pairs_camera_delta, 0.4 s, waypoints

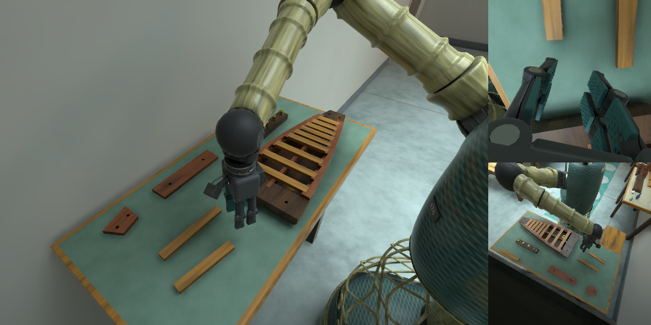R -8 117 635, 0 74 67, -40 -62 68, 42. Base. Camera 587, 0 -74 -67

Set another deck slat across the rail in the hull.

position x=-68 y=+69 z=-52 rotation rx=-0.4 ry=-12.3 rz=-10.4 | base forward=+0 left=+0 turn_left=+0.0
